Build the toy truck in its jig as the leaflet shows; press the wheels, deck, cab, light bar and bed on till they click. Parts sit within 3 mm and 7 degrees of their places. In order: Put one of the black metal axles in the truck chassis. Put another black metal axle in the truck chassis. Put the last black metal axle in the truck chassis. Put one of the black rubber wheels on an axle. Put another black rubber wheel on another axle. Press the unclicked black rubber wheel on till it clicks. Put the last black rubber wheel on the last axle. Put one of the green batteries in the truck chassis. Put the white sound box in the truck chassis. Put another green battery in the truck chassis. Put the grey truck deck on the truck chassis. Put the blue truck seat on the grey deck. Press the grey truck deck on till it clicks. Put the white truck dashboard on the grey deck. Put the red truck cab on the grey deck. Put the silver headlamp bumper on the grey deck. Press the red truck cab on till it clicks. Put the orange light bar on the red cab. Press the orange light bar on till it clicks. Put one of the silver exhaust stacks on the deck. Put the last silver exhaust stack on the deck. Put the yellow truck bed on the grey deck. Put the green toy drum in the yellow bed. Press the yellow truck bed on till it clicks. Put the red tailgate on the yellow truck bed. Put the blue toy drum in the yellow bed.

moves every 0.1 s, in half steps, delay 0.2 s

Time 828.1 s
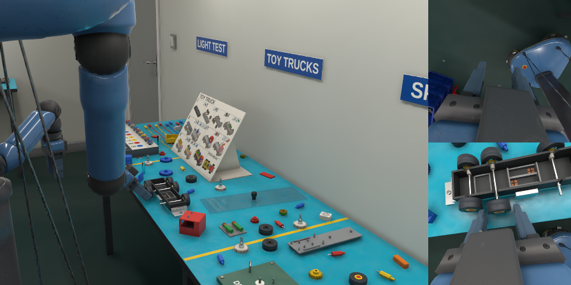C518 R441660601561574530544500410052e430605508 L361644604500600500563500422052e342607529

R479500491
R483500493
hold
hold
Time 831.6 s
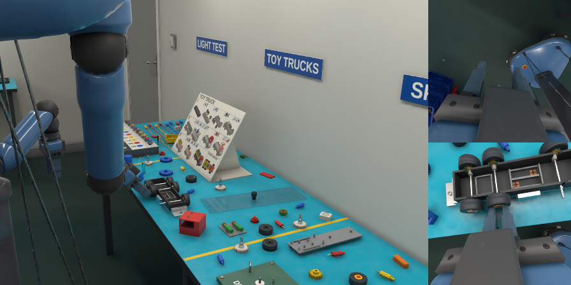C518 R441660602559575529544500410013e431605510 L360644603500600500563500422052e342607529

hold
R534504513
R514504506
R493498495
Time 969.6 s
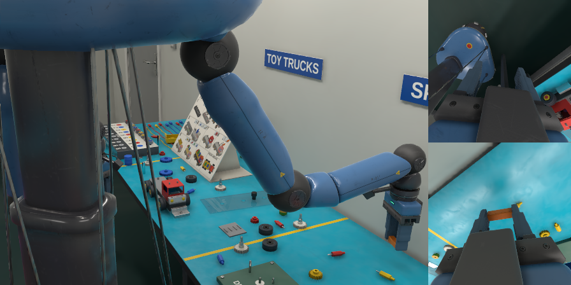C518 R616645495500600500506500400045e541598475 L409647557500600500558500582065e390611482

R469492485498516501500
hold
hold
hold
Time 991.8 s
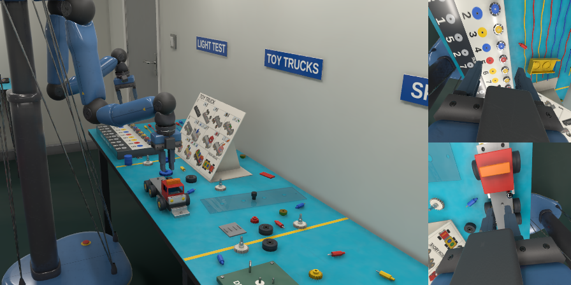C518 R462634604502600501411502454020e393594640 L396614773518598509598481508065e322594737

R544482599504488495500
R537484603506488494500 L500500500
R529484605506490494500
R523482606506490494500
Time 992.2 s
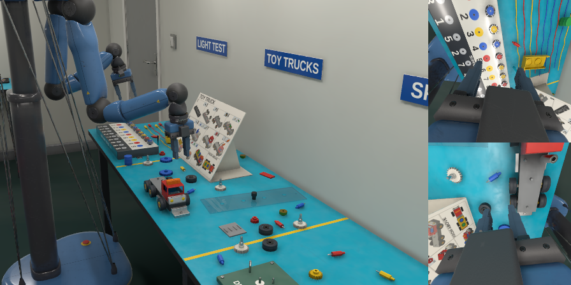C518 R471631623505600504415506447040e394594642 L396610772522597511597477507065e321594736

R516482607507488496500
R508482609508488498500
R501482608508488498500
R494482608508488498500
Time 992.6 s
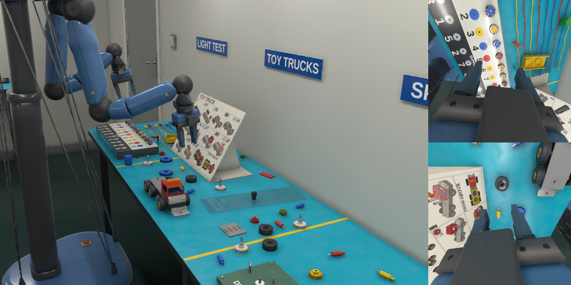C518 R476626650508599509421511440044e396594645 L396610772522597511597477507065e321594737

R487484607508488498500
R480484606508488498500
R473482605509488500500
R467482604508486502500
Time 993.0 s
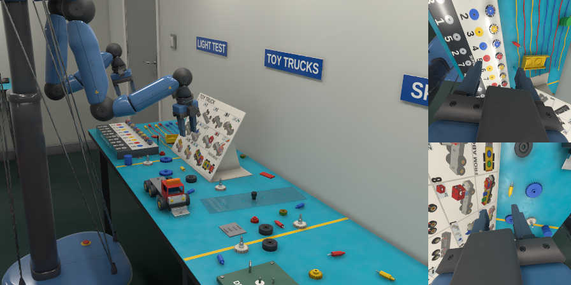C518 R474623670508599514426515434044e396594648 L396610772522597511597477507065e321594737

R462482602508486502500
R455482599508488502500
R449482595508488502500
R441482593508488502500
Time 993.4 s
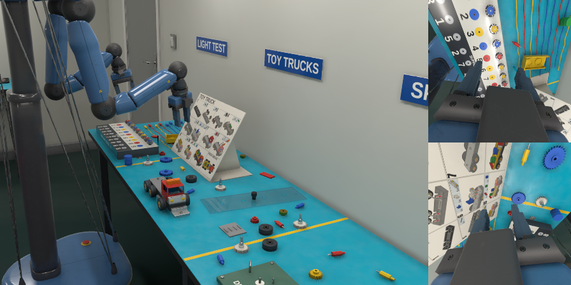C518 R466619693505598520433518428044e396593652 L396610772522597511597477507065e321594737

R438486588506488503500
R445502588503492505500
R457522589498498508500
R471544586493504508500
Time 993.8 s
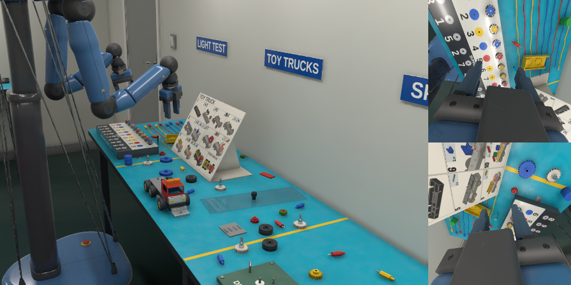C518 R453616713502597524439520423044e395593655 L396610772522597511597477507065e321594737

R481558583488508507500
R479564579486510503500
R471564577485510501500
R463564574484508500500
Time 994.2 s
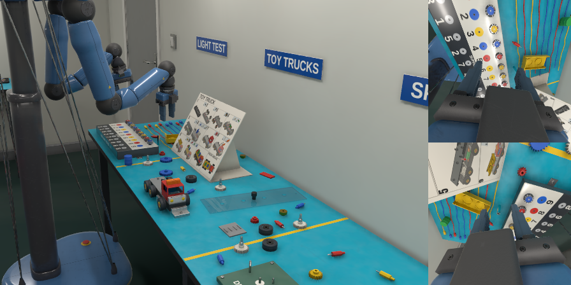C518 R447626732497599516435511424044e397591664 L396610772522597511597477507065e321594737

R458562570485508497500
R455556560486506496500
R457548548489504497500
R476528527
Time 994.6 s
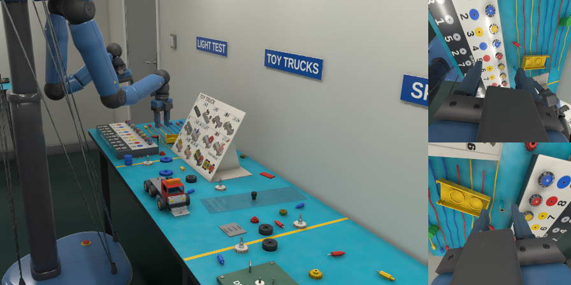C518 R438640748499600504431502428044e399588675 L396610772522597511597477507065e321594737

hold
R499500498500500500500
hold
R500504500500500500482
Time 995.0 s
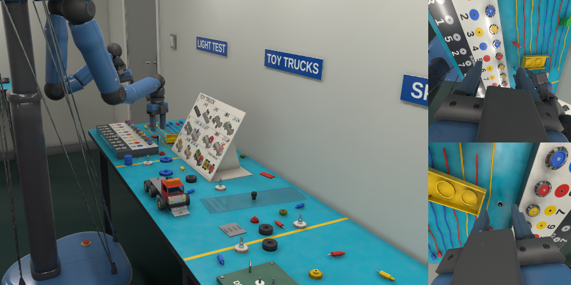C518 R434645753500600500430500429044e398586681 L396610772522597510597477507065e321594737

R497526499
R495546498
R496544497
R500532500
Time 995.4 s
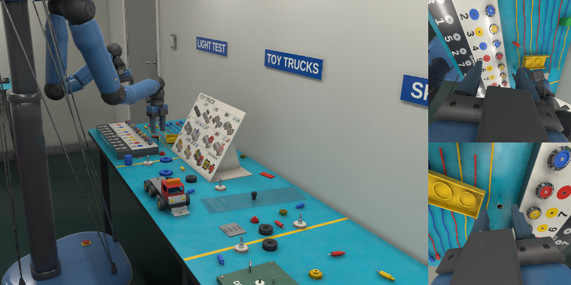C518 R433649753500600500430500429039e398586681 L396610772522597511597477507065e321594736

R500518500
R500508500
R500502500
hold
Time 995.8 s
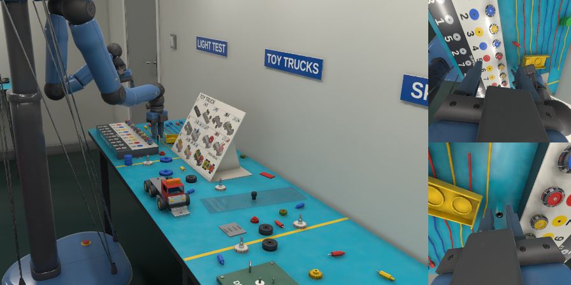C518 R433656753500600500430500429026e398585682 L396610772522597511597477507065e321594736

R500500500500500500474
hold
hold
hold
hold
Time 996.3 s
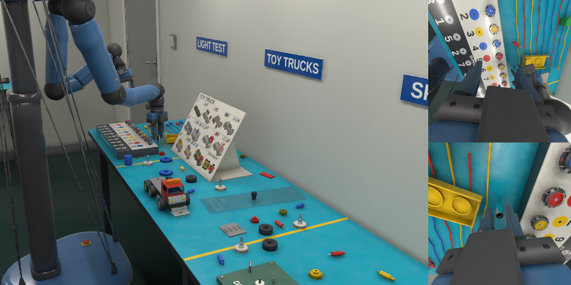C518 R433656753500600500430500429012e398585682 L396610772522597511597477507065e321594736

hold
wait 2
R499476498
R502450495
R510442476500496500500
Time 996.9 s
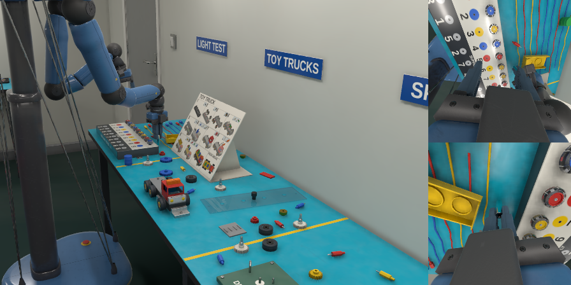C518 R433654753500600500430500429011e398586681 L396610772522597511597477507065e321594736

R520446453500490500500
R529458428499484503500
R536470410499482503500
R542478405
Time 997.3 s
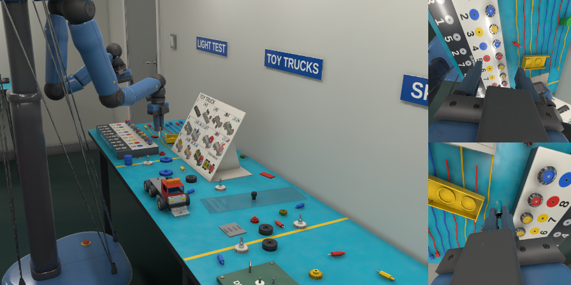C518 R436643746500600501434500425011e397588677 L396610772522597510597477507065e321594736

R550482407
R559486412499508498500
R566492415499516498500
R565494413498520496500
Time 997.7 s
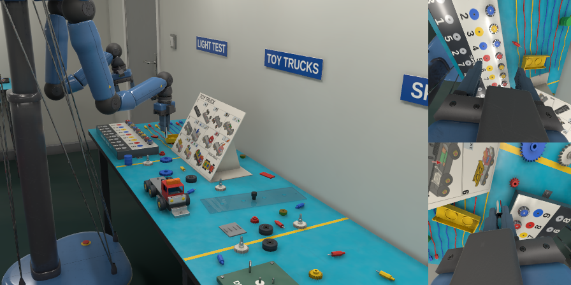C518 R446638725499600501438500422011e396591665 L396610772522597511597477507065e321594736

R559492412498522496500
R553492408500522496500
R548492404500522496500
R543490402498522496500
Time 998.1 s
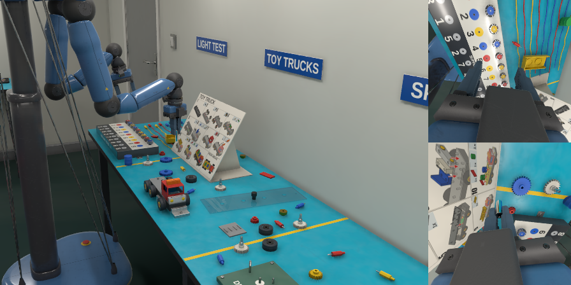C518 R461636703501600501425502434011e397593657 L396610772522597510597477507065e321594736

R537490399498524496500
R529492398498524496500
R524490396498522496500
R516490394496522497500
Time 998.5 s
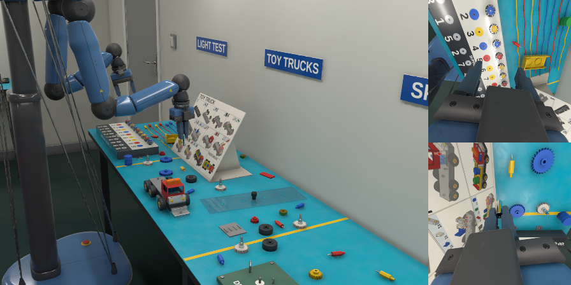C518 R469634684504600501416503446011e396593653 L396610772522597510597477507065e321594736

R510490392496522497500
R509494393496518497500
R507500394497512499500
R507506394499504503500
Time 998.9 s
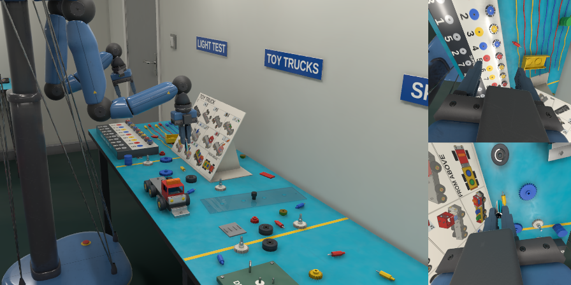C518 R472632660506600499408505461011e393594648 L396610772522597510597477507065e321594736

R507510394497498504500
R502512394497496504500
R495512394499496503500
R489510395499496503500
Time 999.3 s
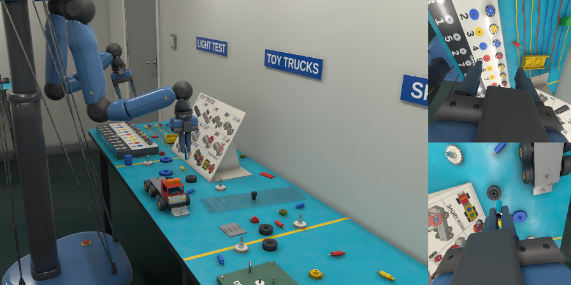C518 R473634637504600498407503463011e393594645 L396610772522597510597477507065e321594736

R481510397500496504500
R476510400502496504500
R471510409501496502500
R473508424501496502500
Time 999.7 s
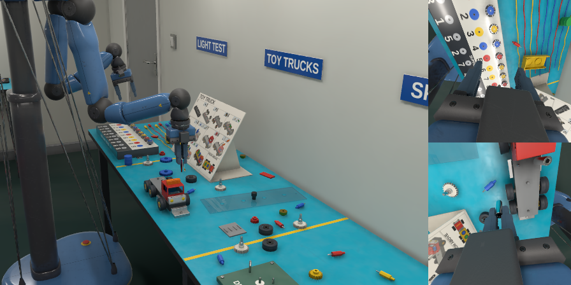C518 R469636611501600500408501460011e396593640 L396610772522597510597477507065e321594736

R479506443
R488504470
R495502491
hold
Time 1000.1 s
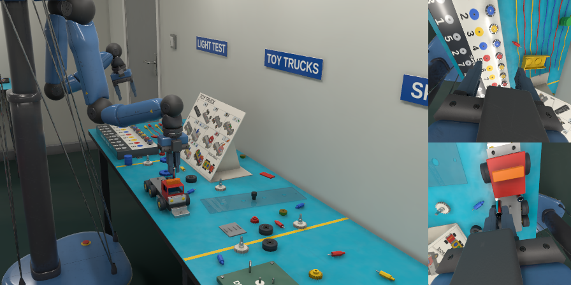C518 R465638599500600501409501459011e396593637 L396610772522597511597477507065e321594736

hold
R503514496
R503528494
R503528496
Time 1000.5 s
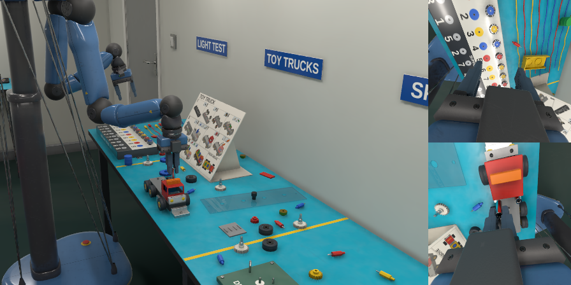C518 R465639598500600500409500458011e396593637 L396610772522597510597477507065e321594736

R502522499500500500500
R498520501
R500516500
R500510500
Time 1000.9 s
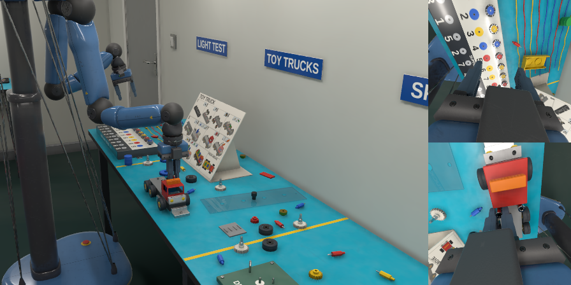C518 R465645597500600500409500458011e396593637 L396610772522597511597477507065e321594736

hold
hold
R500498500500500500510
R498500501500500500508
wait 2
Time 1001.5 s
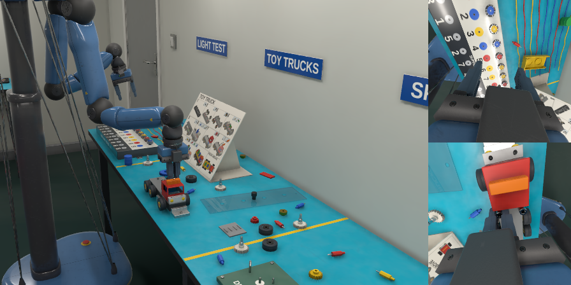C518 R465646597500600500409500458011e396593637 L396610772522597511597477507065e321594736

hold
hold
R500494500
R500474500
R504454503
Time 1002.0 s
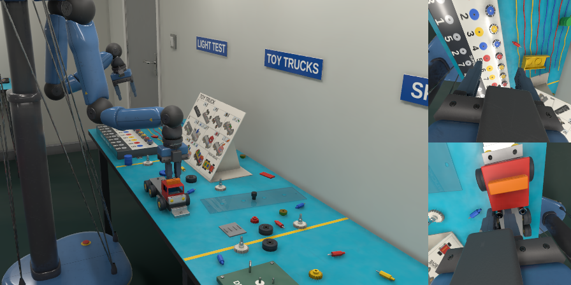C518 R465646598500600500409500458019e396593637 L396610772522597511597477507065e321594736

R519446522499494498500
R538446545499486494500
R550454568500480491500
R555462582500476491540
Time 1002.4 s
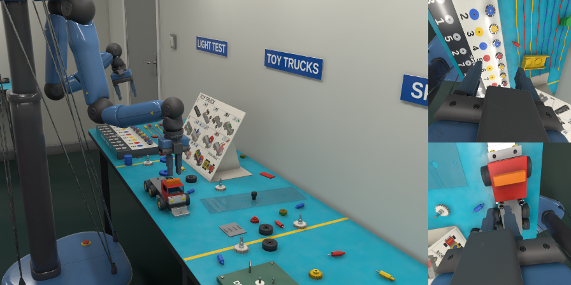C518 R468636601502600500410501455019e398593637 L396610772522597511597477507065e321594736

R554466589502474490540
R549468592503476489540
R539468595503476489540
R534466597503476489540
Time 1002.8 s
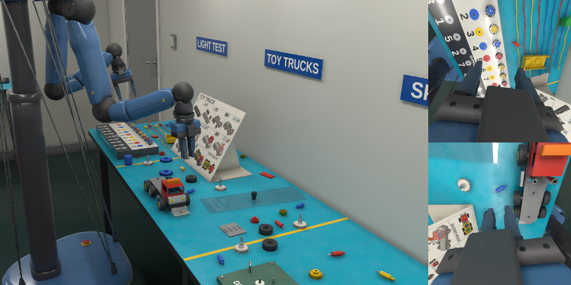C518 R478629617508600500419507442026e401592640 L396610772522597511597477507065e321594737

R529466600503476489536
R524466600503476489500
R516468602504476491500
R511466605506476490500
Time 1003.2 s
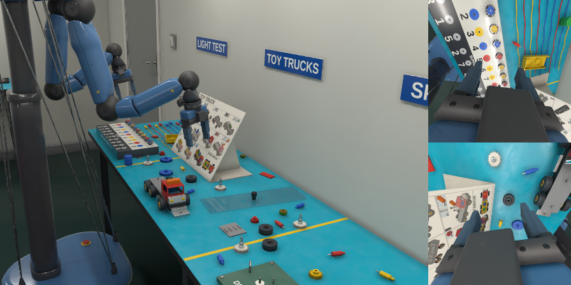C518 R486621638516599504432514428084e403592644 L396610772522597511597477507065e321594737

R504466605506476490500
R498466603506476490500
R492468604507476492500
R487468602507476492500
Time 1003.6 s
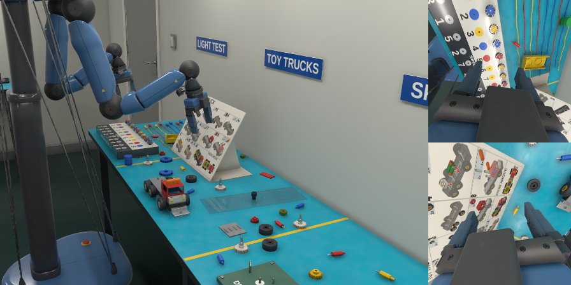C518 R489613665522597511450522416091e405592649 L396610772522597511597477507065e321594737

R480466602507476492500
R472466601508476494500
R467466599508476494500
R462466598508476494500
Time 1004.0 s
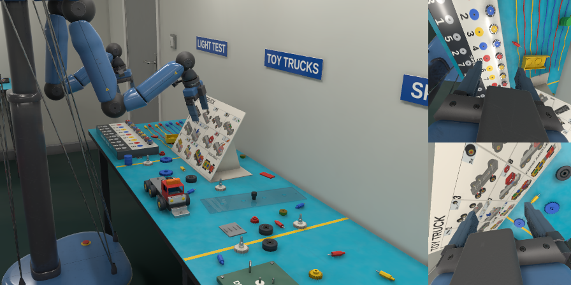C518 R486606685525595519465527410091e405591653 L396610772522597511597477507065e321594737

R456468596509476495500
R450466593509476495500
R445466588509474495500
R440466587509474495500
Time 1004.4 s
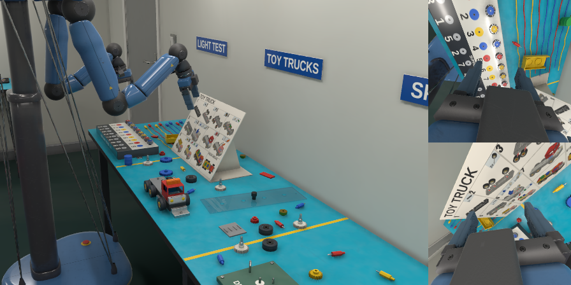C518 R477599707525592529484534407091e405591659 L396610772522597511597477507065e321594737

R436466584509476495500
R432468580509476495500
R425468576510476497500
R428476573508478498500
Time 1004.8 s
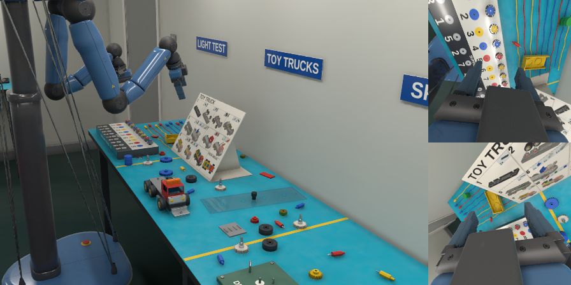C518 R464592726523589539503540408091e403590664 L396610772522597511597477507065e321594737

R461510571500486500500
R498548569492496502500
R521574561488504502500
R528588553484506500500
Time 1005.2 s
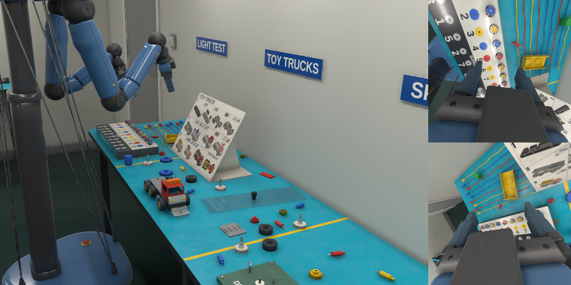C518 R451588743518587545518543411091e401589670 L396610772522597511597477507065e321594737

R526596545482506496500
R523596540481504494500
R516598534478502493500
R511602528477500492500
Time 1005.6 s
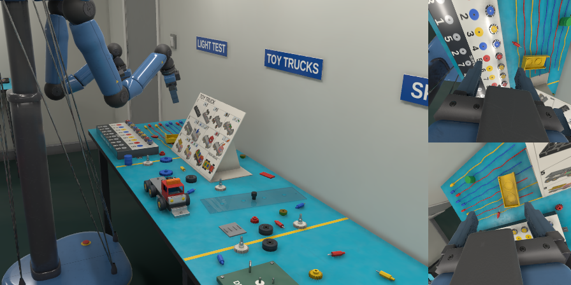C518 R455607756519592534515532406091e402587676 L396610772522597511597477507065e321594737

R505606522477498492500
R501604515478496489500
R498594510478492489500
R493580504481492490500
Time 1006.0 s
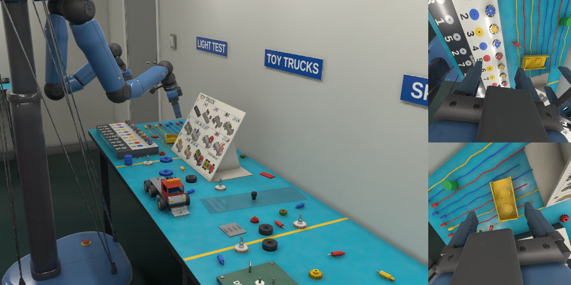C518 R457632763525595516517512402091e403583685 L396610772522597511597477507065e321594737

R494546501490494494500
R499514498
R501500497500500500500
hold
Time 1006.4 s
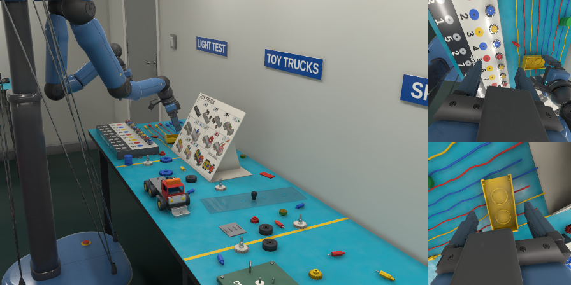C518 R456646765530595507522500402091e403580689 L396610772522597511597477507065e321594737

R499504498500500500490
R500524500
R501544497500502500500
R501548497
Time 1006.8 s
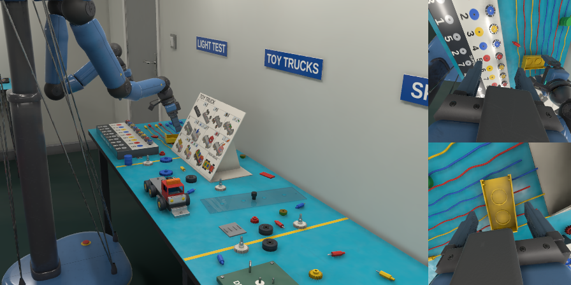C518 R456646764530595507522500402091e403581689 L396610772522597511597477507065e321594736

R500544500
R500532500
R500520500
R500512500
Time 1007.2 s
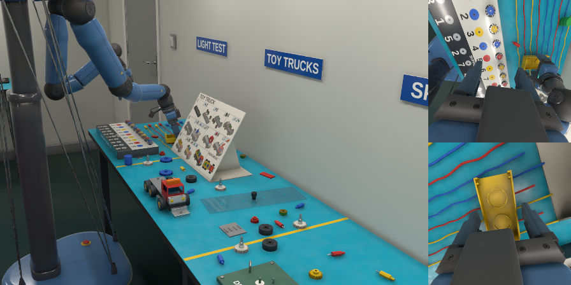C518 R457657764530595506521500402081e404579691 L396610772522597511597477507065e321594736

R500506500
R500502500
hold
R500500500500500500460
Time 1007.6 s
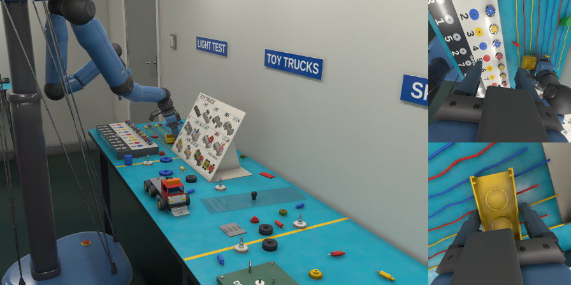C518 R457660764530595506521500402081e405578693 L396610772522597511597477507065e321594736

R500500500500500500460
R500500500500500500460
hold
R500498500500500500460
R500498500500500500490
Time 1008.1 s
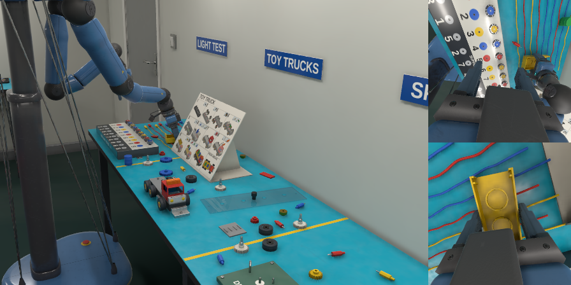C518 R457660764530595507521500402067e405578693 L396610772522597511597477507065e321594736

R500498500500500500490
R500500500500500500490
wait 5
R497480499 L526516515503514501492
R497460499 L555534532507526501500
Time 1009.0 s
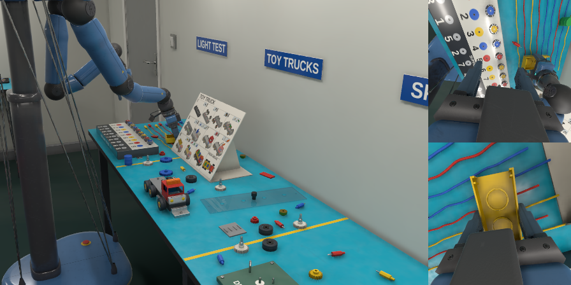C518 R457660764530595506521500402067e405578693 L396610772522597511597477507065e321594736

R500450500 L569542540509532500500
R501448502 L571544544509534500500
R500466500 L572544545509534500500
R499490498 L570542546509536500500
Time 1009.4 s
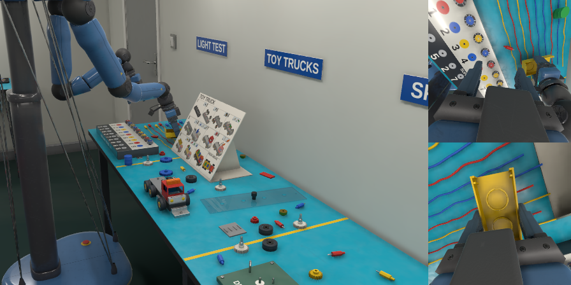C518 R456651764530595507521500402067e403580690 L408618779523597511597478487065e328595740

L568540547509536500500
L567538548511536499500
R500498500 L564536547511534499500
L564536547511534499500
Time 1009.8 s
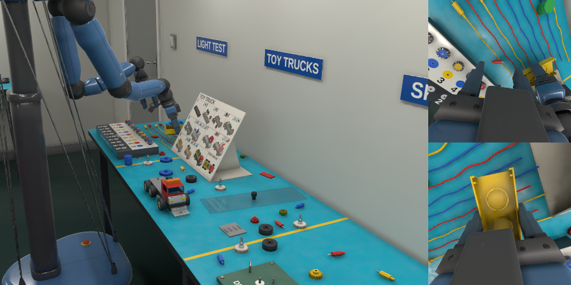C518 R456649764530595506521500402067e403580690 L423627790526596510590480460057e340595746

L562534548512536498500
L558532548512536498500
L558530548511534499500
L562530544512534501500
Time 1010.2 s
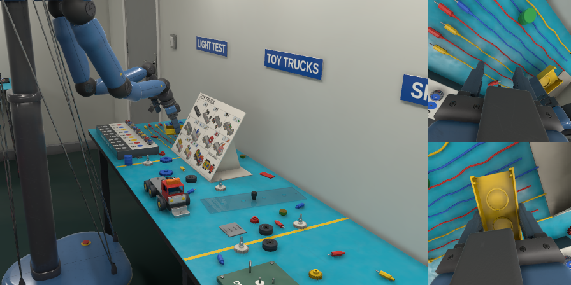C518 R456648764530595506521500402067e403580690 L437635800529595511575484436057e351593753

L568528534512534501500
L575524526512536501500
L577520520510536502500
L574518515511534503500
